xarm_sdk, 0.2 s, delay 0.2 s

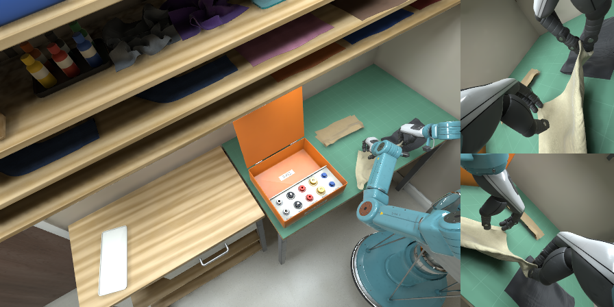R 436 -165 89, 6 0 -100, 100 6 6, 0, tips 13 36 124, 17 47 124, 3 45 125. L 480 -32 47, 3 -1 -100, -91 42 -3, 26, tips 14 -26 124, 21 -67 126, 4 -67 125. Base. Camera 115 719 1178, 54 -14 -83, -47 -87 -16
right.set_servo_cartesian([436.1, -164.7, 89.0, 176.7, 0.1, 93.3])
right.set_gripper_position(0)
right.move_thumb(13.1, 35.6, 124.2)
right.move_index(17.5, 47.3, 124.3)
right.move_middle(3.4, 45.3, 124.7)
left.set_servo_cartesian([479.8, -31.6, 47.4, -178.4, 0.4, -114.7])
left.set_gripper_position(230)
left.move_thumb(14.3, -26.1, 124.2)
left.move_index(21.3, -67.3, 125.6)
left.move_middle(4.4, -66.8, 125.4)
base.move(0.0, 0.0, 0.0)

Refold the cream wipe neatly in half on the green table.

right.set_servo_cartesian([436.1, -164.5, 89.3, 176.6, 0.1, 93.3])
right.move_thumb(17.1, 51.7, 119.0)
right.move_index(19.6, 34.9, 119.5)
right.move_middle(4.8, 40.6, 121.7)
left.set_servo_cartesian([485.6, -39.0, 34.7, -179.2, 0.0, -124.6])
left.set_gripper_position(219)
left.move_thumb(15.4, -27.1, 124.2)
left.move_index(21.2, -66.3, 125.5)
left.move_middle(4.0, -66.5, 125.6)
base.move(-0.2, 0.0, 0.0)
